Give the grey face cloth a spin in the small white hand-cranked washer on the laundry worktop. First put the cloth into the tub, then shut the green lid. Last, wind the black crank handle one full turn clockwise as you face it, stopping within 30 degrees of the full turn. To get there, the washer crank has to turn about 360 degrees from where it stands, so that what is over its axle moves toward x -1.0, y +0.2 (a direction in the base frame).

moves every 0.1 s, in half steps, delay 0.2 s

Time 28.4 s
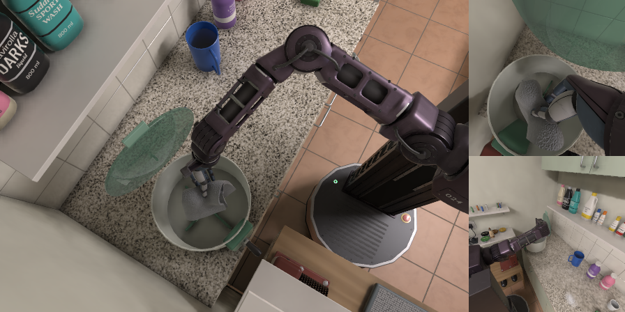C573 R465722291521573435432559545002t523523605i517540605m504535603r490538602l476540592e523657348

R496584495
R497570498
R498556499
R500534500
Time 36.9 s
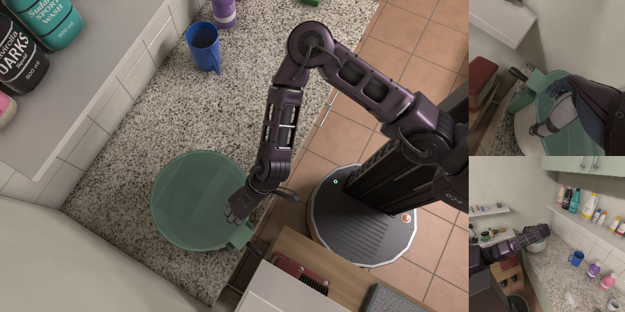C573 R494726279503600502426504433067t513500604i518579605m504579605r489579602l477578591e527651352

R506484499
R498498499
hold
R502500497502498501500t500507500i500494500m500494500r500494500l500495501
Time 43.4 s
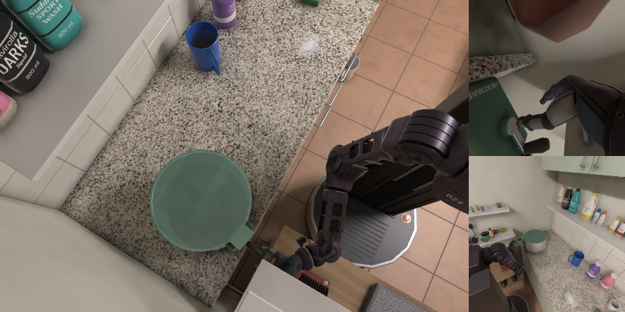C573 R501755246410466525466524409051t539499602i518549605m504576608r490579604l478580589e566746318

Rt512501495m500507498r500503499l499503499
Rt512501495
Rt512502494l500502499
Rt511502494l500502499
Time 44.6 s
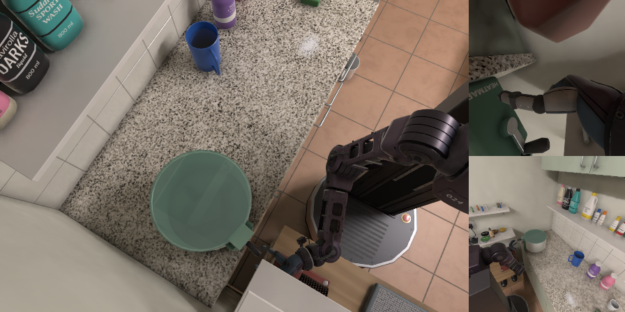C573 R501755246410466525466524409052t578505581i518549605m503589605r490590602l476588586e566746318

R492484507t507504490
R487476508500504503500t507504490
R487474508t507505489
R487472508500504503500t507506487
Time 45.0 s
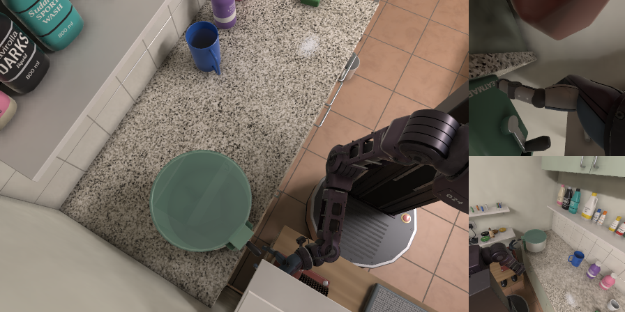C573 R501753247410465526465523409047t588510570i518549605m503589605r490590602l477588586e565746318

R488472509t506507487
R488472509500504503500t505506487
R488474509t503506489
R488472509500504503500t503505491
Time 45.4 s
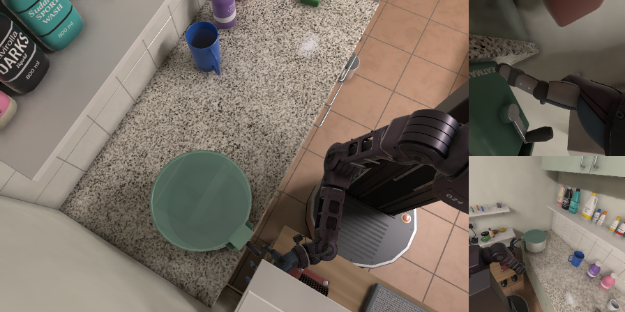C573 R497748249411464528462523410040t596517555i518549605m503589605r490590602l476588586e564745320

R492472511t502504493
R495474514500502503500t501503495e486492515
R498474516502502504500t500502496
R506478519502502504500
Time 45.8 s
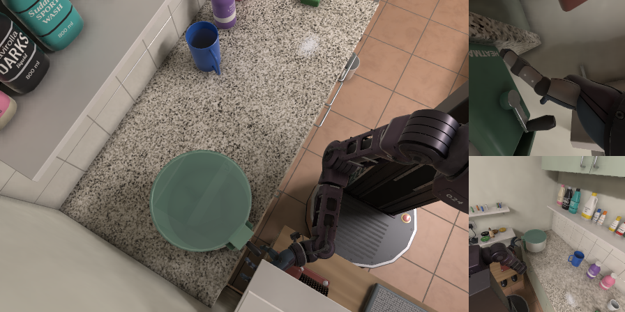C573 R495741251412462530460522411034t601523542i518549605m503589605r490590602l475588586e562744322

R515482524502504504500t500501498
R525488526500504503500t501501498
R534496531500504500500t501501498
R536504535498504496500
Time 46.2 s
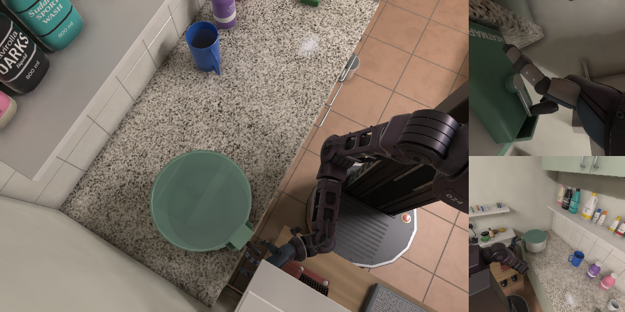C573 R496737255414460531458522412032t601525539i518549605m503589605r490590602l476587586e561744325

R536512535498504493500t500500501
R533520532498504489500
R528528529496504485500
R525534524494504481500
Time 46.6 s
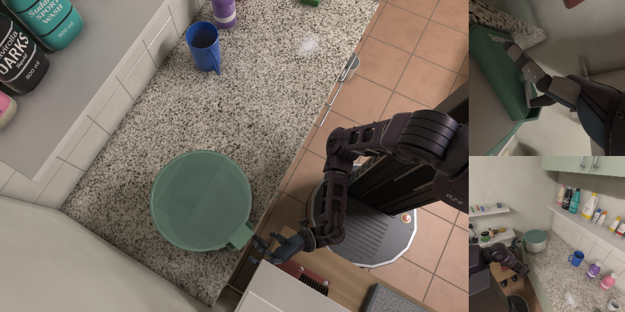C573 R503739263413464534456523413032t602526537i518551606m503589605r490590602l476587586e568744333

R518540519494502478500
R513544512492500477500
R507548508492500477500
R502548501492498477500
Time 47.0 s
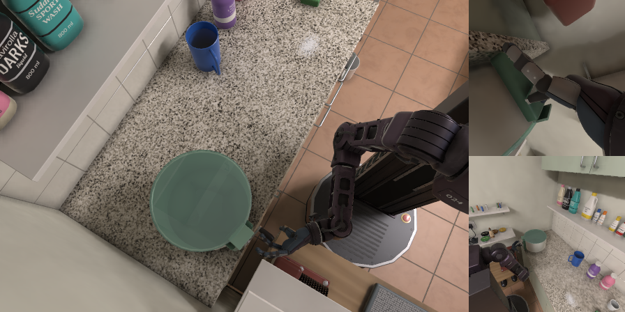C573 R507745267410475537458526413033t602525538i518552606m503589605r490590602l476587586e572744335

R495548494494498478500
R488546486494496478500
R483544480494496481500
R480540477498496483500
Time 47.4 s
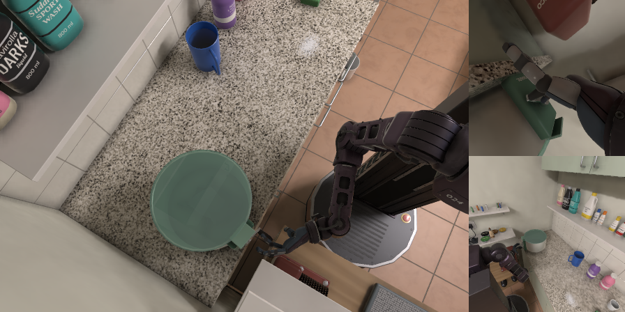C573 R506756267407494537463527411033t602525538i517552606m503589605r490590602l476587586e573745334

R475536474498494486500
R466520465498494493500
R464510461497494498500e467498470
R467502460499494502500e468498469
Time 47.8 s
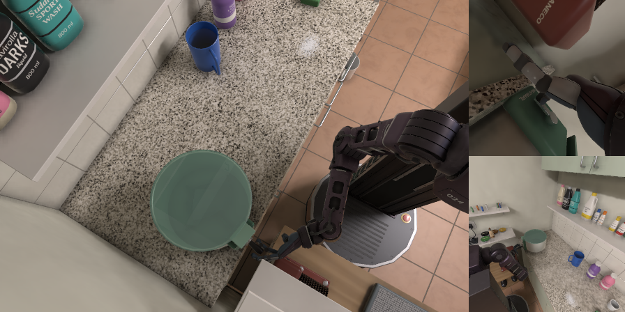C573 R501764262406505534468527409031t602525538i518548605m503589605r490590602l476587586e569745329

R467492460501496506500e471498468
R470482463502496511500
R474474465502496514500
R477466470504498518500
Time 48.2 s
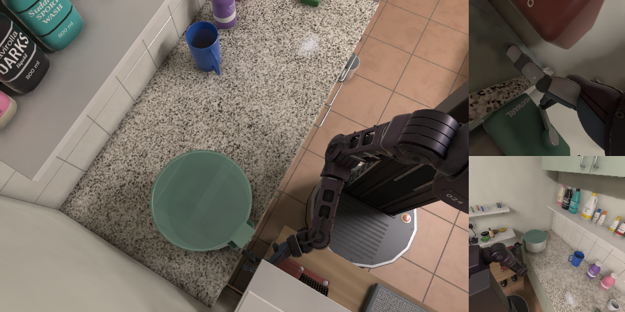C573 R494764254405502531471526408031t602525538i518548605m503589605r490590602l476587586e564745323

R482460477504498521500
R488456483506498522500
R496454489506500522500
R501450496506502525500
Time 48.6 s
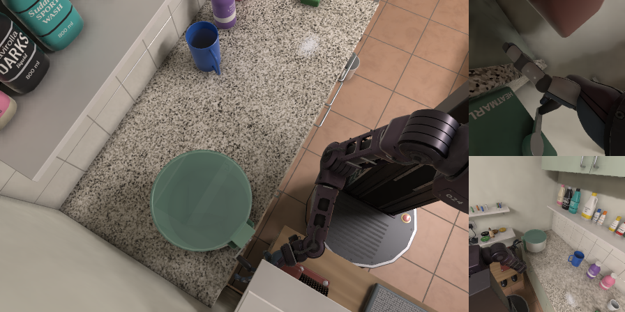C573 R489756249405489529469525408032t602525538i518550605m503589605r490590602l476587586e560744318

R508450503506502525500i499498500
R514454511506502522500
R521458518506502519500
R523464522505504516500
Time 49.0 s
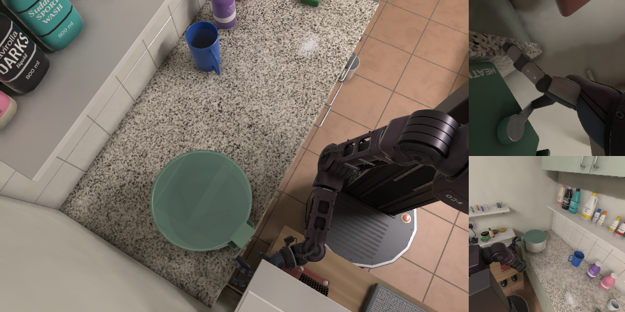C573 R489746248409472529464523410033t602525538i518552606m503589605r490590602l476587586e559744319

R525470526505504514500
R527478528503504510500
R527486528504504505500
R522494524
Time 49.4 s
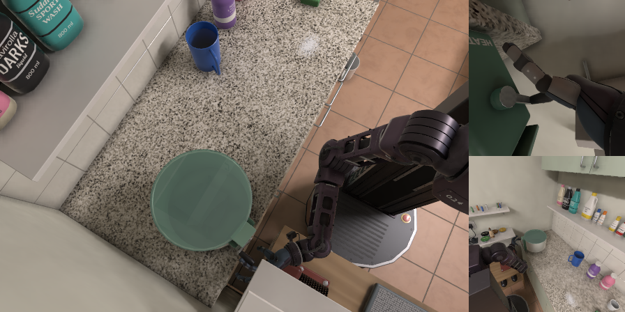C573 R493738252413461530459522411034t602525538i517554607m503589605r490590602l476587586e560744323

R514500515502502501500
hold
hold
hold
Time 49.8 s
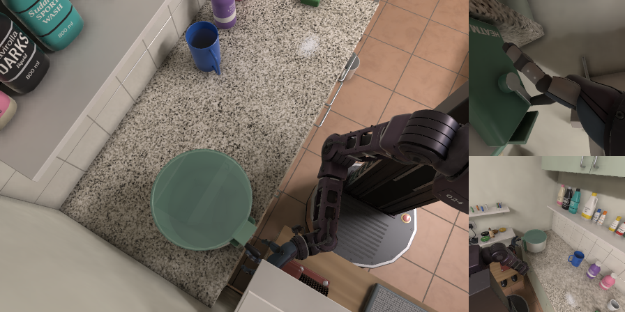C573 R496737256414459532457522412033t602525538i517551606m503589605r490590602l476587586e562744326

R518512489t492487524i500544496
R536522479t475475544i500546495
R548532476t452469554i500539493
R553538483t429476543i500508497
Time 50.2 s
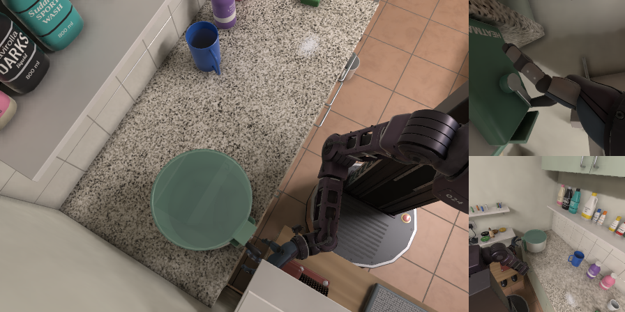C573 R497738255414459532457522412039t601523543i518559608m503589605r490590602l476587586e563744325

R558542493t436487524i500496502
R559544502
R552538504t483499501
R542530501t492500500e540508500
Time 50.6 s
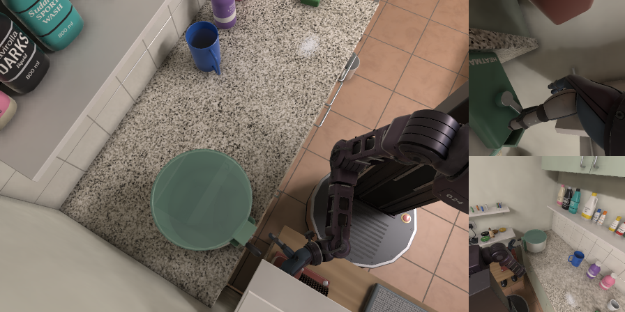C573 R508745252414459532457522412081t533490602i517591603m503589605r490590602l476586586e569747322

R524518501e531506498
hold
hold
hold
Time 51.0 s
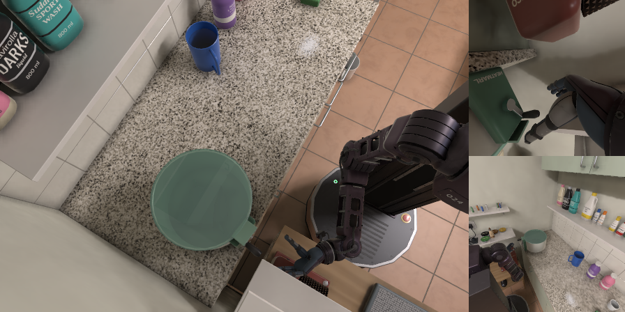C573 R516752253414459531457522412081t514489603i517589604m503589605r490590602l477585587e577748322

hold
hold
hold
hold
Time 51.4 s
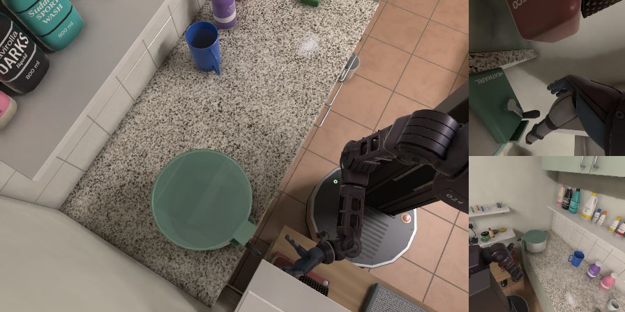C573 R516752253414459531457522412081t513490603i517589604m503589605r490590602l477585587e577748322

hold
hold
hold
hold
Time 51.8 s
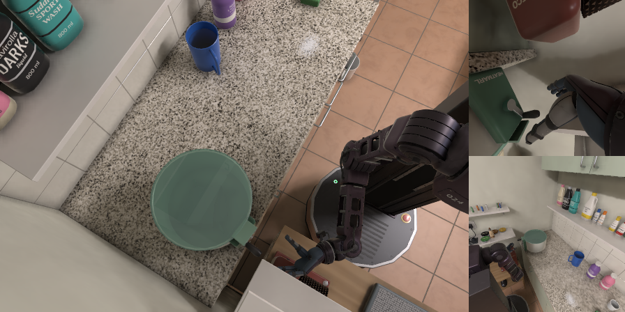C573 R516752253414459531457522412081t513490603i517589604m503589605r490590602l477585587e577748322

hold
hold
hold
hold
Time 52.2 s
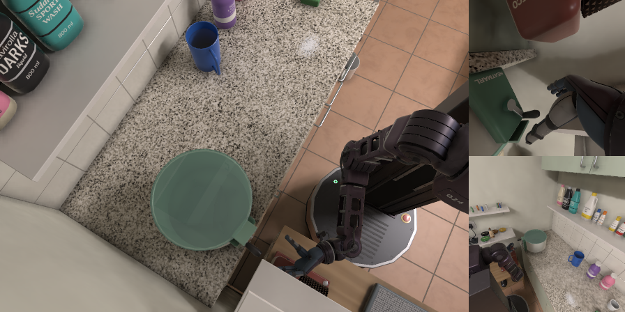C573 R516752253414459532457522412081t513490603i517589604m503589605r490590602l477585587e577748322

done
